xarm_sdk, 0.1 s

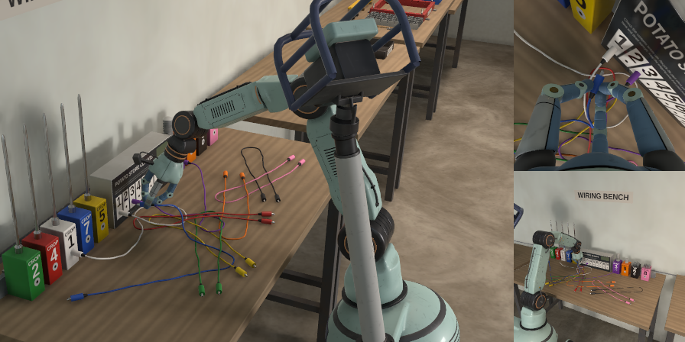R 554 44 78, 41 20 -89, 26 -96 -9, 5, tips 0 -18 145, 6 4 146, -3 4 142. Base. Camera -301 1491 1005, 32 -84 -45, -93 -37 3
arm.set_servo_cartesian([554.0, 43.9, 78.5, -174.1, -26.2, 12.5])
arm.set_gripper_position(27)
arm.move_thumb(0.0, -18.4, 145.1)
arm.move_index(5.8, 3.8, 145.6)
arm.move_middle(-3.4, 4.4, 141.8)
base.move(0.0, 0.0, 0.0)

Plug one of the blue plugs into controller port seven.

arm.set_servo_cartesian([552.9, -22.0, 74.4, -175.8, -26.4, 5.3])
arm.set_gripper_position(189)
arm.move_thumb(0.0, 11.2, 126.4)
arm.move_index(-29.0, -16.3, 109.7)
arm.move_middle(23.5, -13.7, 114.9)
base.move(0.2, 0.0, 0.0)
